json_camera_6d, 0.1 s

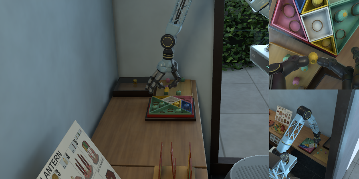R 182 -8 1802, -2 94 35, -95 9 -29, 18, tips 0 -24 158, 30 106 170, 0 17 160, -30 106 170. Base. Camera 1551, -6 -93 -37
{"arm": {"position": [0.182, -0.008, 1.802], "rotation": [0.302, 0.339, -0.891, -0.953, 0.089, -0.289], "gripper": 0.018, "thumb": [0.000, -0.024, 0.158], "index": [0.030, 0.106, 0.170], "middle": [0.000, 0.017, 0.160], "ring": [-0.030, 0.106, 0.170]}, "base": [0.000, 0.000, 0.000]}

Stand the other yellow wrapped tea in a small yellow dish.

{"arm": {"position": [0.154, 0.009, 1.770], "rotation": [0.260, 0.346, -0.901, -0.965, 0.075, -0.250], "gripper": 0.004, "thumb": [0.000, -0.021, 0.157], "index": [0.030, 0.107, 0.170], "middle": [0.000, 0.014, 0.158], "ring": [-0.030, 0.106, 0.170]}, "base": [0.000, 0.000, 0.000]}
